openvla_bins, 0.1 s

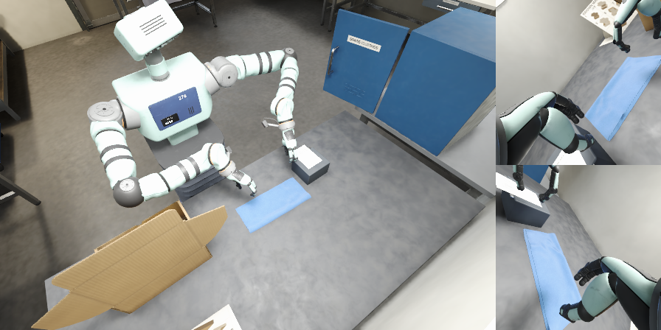R -6 96 958, 13 64 76, 86 31 -41, 45, tips 12 11 104, 18 68 105, 3 68 105. L 170 -34 1014, 11 70 71, -31 -65 69, 30, tips 12 -18 104, 18 -61 105, 3 -61 105. Base. Camera 925, -7 -60 -79

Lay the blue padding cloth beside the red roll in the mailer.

134 129 129 127 119 118 151 128 128 128 128 129 128 128 129 128 130 127 127 129 130 130 100 128 128 128 128 128 128 128 128 128 128 128 128
